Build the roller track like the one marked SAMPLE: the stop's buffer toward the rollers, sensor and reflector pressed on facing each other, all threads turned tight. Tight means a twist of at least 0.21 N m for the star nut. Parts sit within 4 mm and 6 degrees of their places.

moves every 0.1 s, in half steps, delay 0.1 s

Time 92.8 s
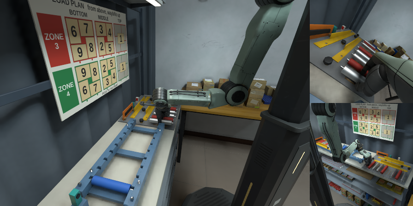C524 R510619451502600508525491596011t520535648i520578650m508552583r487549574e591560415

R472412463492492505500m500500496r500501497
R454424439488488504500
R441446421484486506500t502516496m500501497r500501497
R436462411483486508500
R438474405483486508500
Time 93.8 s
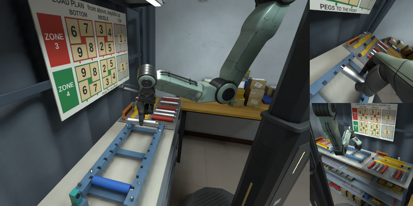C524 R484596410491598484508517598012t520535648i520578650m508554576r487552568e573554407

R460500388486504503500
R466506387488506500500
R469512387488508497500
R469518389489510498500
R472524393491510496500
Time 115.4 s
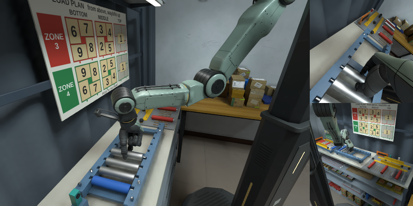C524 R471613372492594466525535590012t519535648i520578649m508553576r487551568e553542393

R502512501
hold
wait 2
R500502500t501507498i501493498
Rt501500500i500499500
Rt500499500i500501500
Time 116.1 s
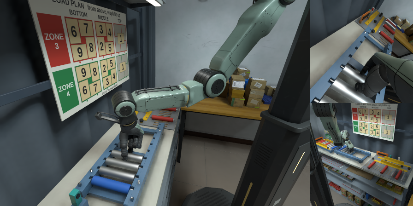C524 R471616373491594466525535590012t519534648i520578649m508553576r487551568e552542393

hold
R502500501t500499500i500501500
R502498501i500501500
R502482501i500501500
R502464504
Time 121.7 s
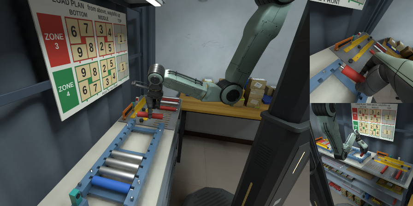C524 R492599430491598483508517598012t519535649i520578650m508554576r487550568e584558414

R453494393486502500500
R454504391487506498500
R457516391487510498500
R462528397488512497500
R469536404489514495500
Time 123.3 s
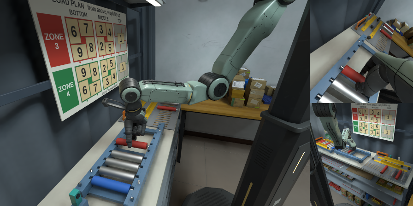C524 R474608384491594467524534591012t519535649i520578650m508554576r487551567e559547399

R500522500
R500526500
R500524500
R502518501
R502510501
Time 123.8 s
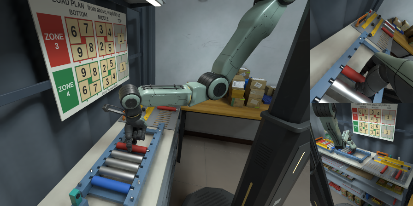C524 R474615384491594467525534591012t519535649i520578650m508554576r487551567e558547399

R500504500
hold
hold
R500504500t501508498i501492498
Rt500501500i500499500
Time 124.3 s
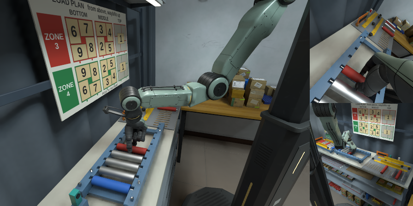C524 R474616384490594467525534591012t519535649i520578650m508554576r487551567e558547399

R502502501t500499500i500501500
Ri500501500
Rt500500499i500501500
R502498501t500500499i500501500
R502482501t500496500i499504500
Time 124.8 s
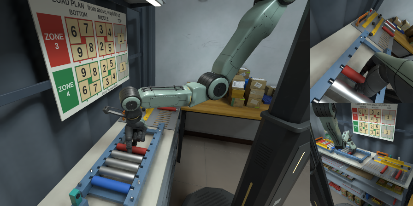C524 R474616384490594467525534591015t519532649i520580650m508554576r487551567e558547399

R502466504
R507456519m500499502r500499502
R515456539m500499507r500498506
R526472570502500501500r500497508
R537488601r500498508
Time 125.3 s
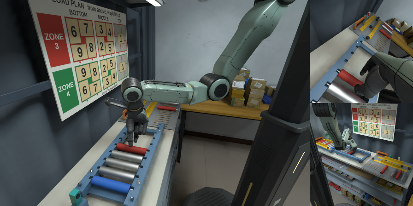C524 R476607388490594467525534591020t519529649i520584650m508553579r487550570e561549401

R544496612503498499500i500499500m500500503r500500506
R543496614506498499500r500500504
R542496611506500499500m500500503
R542498611506500499500m500500503
R544496612508500498500
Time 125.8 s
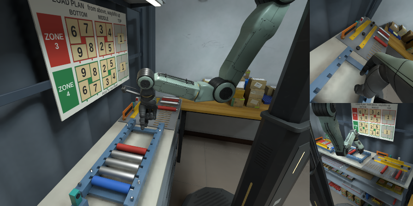C524 R488605417490595469524532592020t519529649i520584650m508552585r487548579e575555412

R544494612510500499500m500500503
R542494611510500499500
R542496611511498498500m500501502
R542496611512498496500
R541498610512500496500
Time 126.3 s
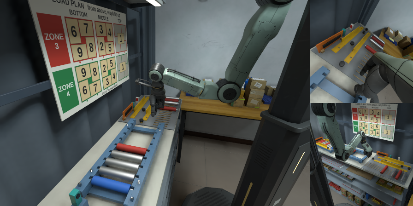C524 R500604448492597476524525594020t519529649i520583650m508552589r487548579e585558419

R540498612514500497500
R541500613515500495500
R541502613518500495500
R540506612518500495500
R538510611518500495500
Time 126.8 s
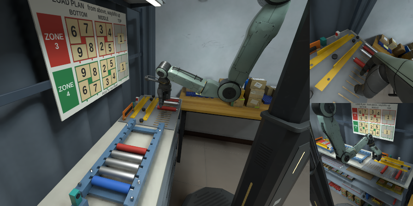C524 R513604479496599487524513596020t519529649i520583650m508553589r487548579e589559423

R538514611518502495500
R538520611518502495500
R535526608517500496500
R534530601517500496500
R531532592514502497500
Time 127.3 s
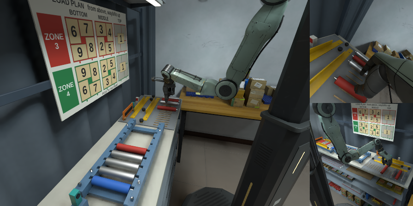C524 R523607507501600499525500597020t519529649i520583650m508553589r487548579e589558428

R521528571510502499500
R513522549507500500500
R507512526
hold
hold
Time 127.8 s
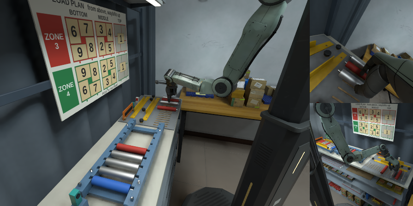C524 R530615527503600507525492596020t519529649i520583650m508553589r487548579e588557434

hold
hold
R500510500
R500522500
R500530500
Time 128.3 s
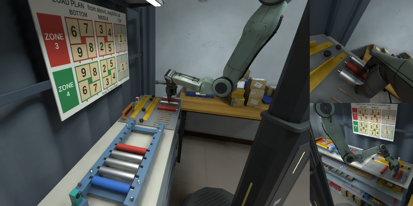C524 R530615527502600508525492596020t519529649i520583650m508553589r487548579e588557433

R500530500502502501500
R500524500
R500516500
R500508500
hold
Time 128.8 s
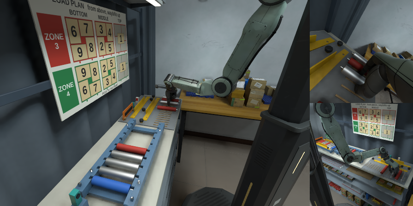C524 R530622527502600509526491596020t519529649i520583650m508553589r487548579e588557434

hold
hold
Rt501504500i501495500
Rt501507500i501493500
Rt500510500i501493500
Rt500501499i500497499
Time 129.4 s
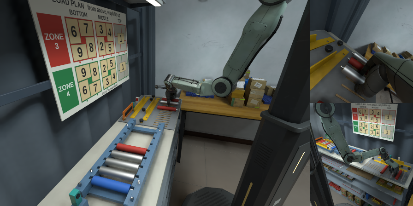C524 R530623527502600509526491596015t520532649i520580651m508553589r487548579e588557434

Rt500505498i501492497m500500498r500500499
Rt501511496i502485495m500499496r500500496
Rt501515496i502484495m500500496
Rm500500496r500500496
R499486497m500500496r500500497
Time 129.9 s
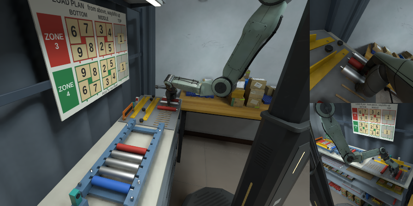C524 R530623527502600509526491596012t520534648i521577650m508552586r487548576e588557434

R497462493m500500496r500500497
R488444475499498502500t502515496m500500496r500501497
R474440445495496504500
R464448419492496505500m500500496r500501497
R456460402491496503500
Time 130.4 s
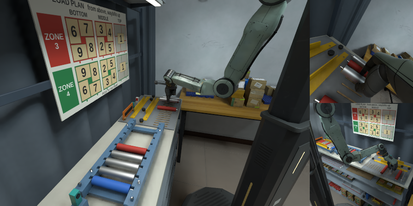C524 R527613521500600507525493597012t519534648i521577649m509553580r487549571e589558431

R452470397490496505500
R451476396488496504500i502485496m500501498r500501498
R452480395488496504500
R452480395488496504500
R450482394488496504500r500501500
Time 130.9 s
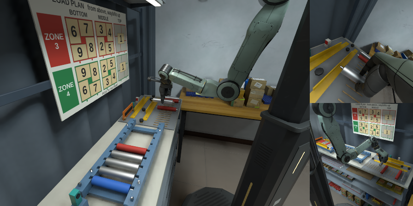C524 R514604493496600499522502598013t520534648i521577650m509554576r487550568e590559424

R447482394486496503500
R450484394487498501500
R453486393487498501500
R453486393486498503500
R453488393486498503500
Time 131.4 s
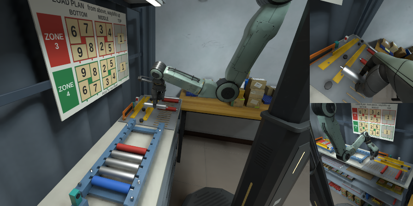C524 R500600463494599489519512597013t520534648i521577650m509554575r487551568e584558420

R454492391487498501500
R455494390487498501500
R456498388486500500500
R460504388487502498500
R463508388488502500500
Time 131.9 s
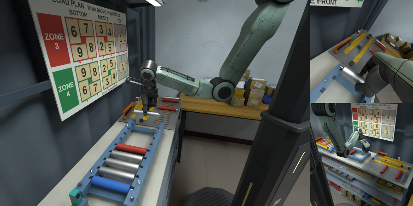C524 R487598433492597479518522596013t520534648i521577650m509554575r487551568e574555415

R466516387488504500500
R472524393488504500500
R478530402488506500500
R486530419491506499500
R494528443493504500500
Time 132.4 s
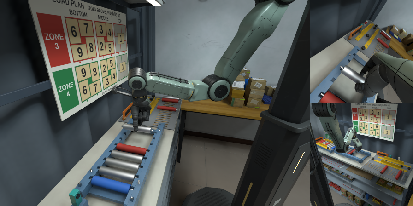C524 R479603406492595471521530593013t520534648i521577650m509554575r487551568e564551407

R496520469494504501500
R499510490497502501500
hold
hold
hold
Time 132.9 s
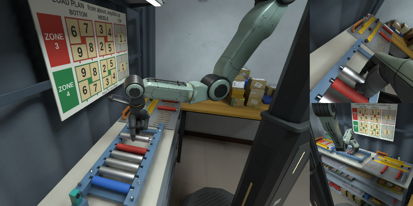C524 R477608395491594467524534591013t520534648i521577650m509554575r487551568e563550404

hold
R503502499500502500500
R503508499499504497500
R503516499
R500522500500500500500
R502524501
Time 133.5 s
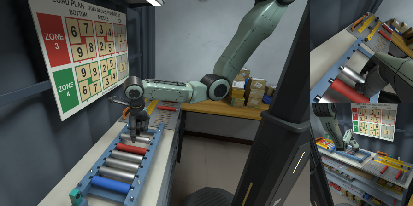C524 R477610395492594467526534590013t520534648i521577650m509554575r487551568e562549404

R500522500
R500518500
R500510500
R502504501
hold
